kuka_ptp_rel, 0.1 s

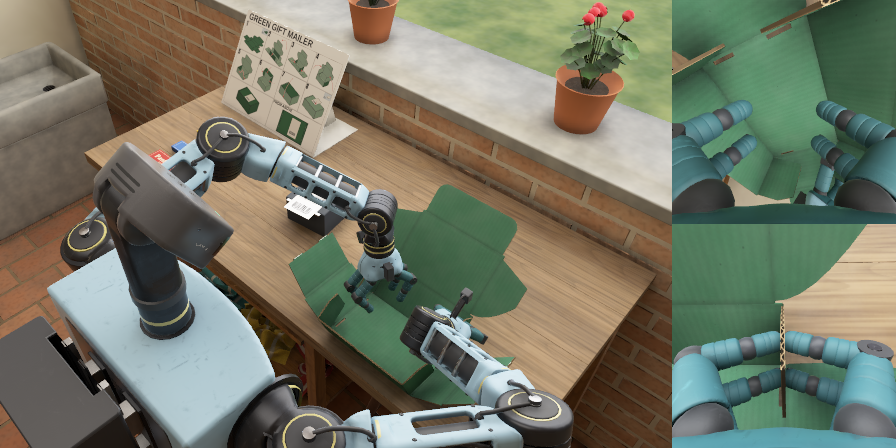R joints 88 43 -116 110 -151 57 4, 564 -152 53, 69 3 -72, 3 -100 -2, 0, tips 19 -8 106, 19 6 106, -19 6 105, -19 -7 105. L joints 101 13 -117 80 -67 63 36, 494 3 83, -4 -14 -99, 92 -39 1, 52, tips 19 34 119, 19 -34 119, -19 -34 119, -19 34 119. Torso joints 698. Base. Camera -128 -483 1045, 52 51 -69, 70 -71 0

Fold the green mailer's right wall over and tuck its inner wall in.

L: PTP_REL {A1 -0.19, A2 0.58, A3 0.99, A4 -0.89, A5 0.19, A6 1.77, A7 -6.50}
L: GRIP(43.0)
L: SET_thumb({thumb_x 0.0, thumb_y -2.9, thumb_z -0.2})
L: SET_index({index_x 0.0, index_y 4.5, index_z -0.1})
L: SET_middle({middle_x 0.0, middle_y 4.4, middle_z -0.1})
L: SET_ring({ring_x 0.0, ring_y -4.5, ring_z -0.1})
